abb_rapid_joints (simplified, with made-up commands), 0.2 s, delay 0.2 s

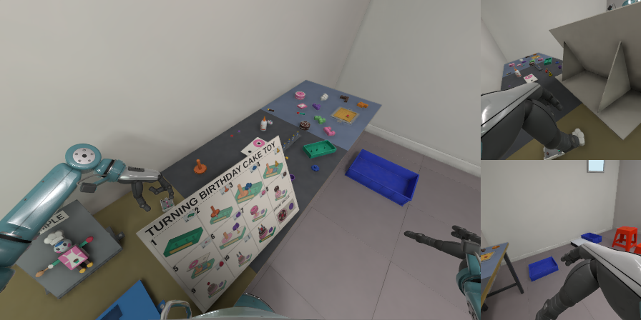R joints -41 11 34 143 -5 -52 103, 293 -482 161, 77 0 -64, 5 -100 6, 96, tips 15 -12 123, 21 106 124, 4 106 125. L joints 27 46 -19 93 91 -83 -30, 410 253 112, -38 -26 -89, -56 83 0, 39, tips 15 -9 125, 15 -81 126, 6 -43 74. Torso joints 330. Base. Head 0 48. Camera 139 0 604, 67 0 -74, 0 -100 0
T_ROB_R: MoveAbsJ [-41.3,11.2,34.1,143.4,-5.2,-52.0,103.1], v10, fine, tool0;
T_ROB_R: g_MoveTo 96.0;
T_ROB_R: Set_thumb [15.0,-12.0,123.1];
T_ROB_R: Set_index [21.2,105.6,124.3];
T_ROB_R: Set_middle [4.0,106.3,125.3];
T_ROB_L: MoveAbsJ [27.1,45.7,-19.2,92.7,91.4,-83.3,-30.2], v10, fine, tool0;
T_ROB_L: g_MoveTo 38.5;
T_ROB_L: Set_thumb [15.4,-8.6,124.7];
T_ROB_L: Set_index [15.3,-81.0,125.6];
T_ROB_L: Set_middle [6.1,-43.3,73.8];
Set_torso [330.2];
Set_base [0.0,0.0,0.0];
Set_head [0.0,48.0];

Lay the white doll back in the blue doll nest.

T_ROB_L: MoveAbsJ [32.9,40.6,-23.8,78.6,83.2,-79.4,-48.4], v300, fine, tool0;
T_ROB_L: Set_thumb [15.4,-10.2,124.7];
T_ROB_L: Set_index [15.3,-84.3,125.6];
T_ROB_L: Set_middle [6.1,-44.3,74.2];
Set_head [0.1,48.0];
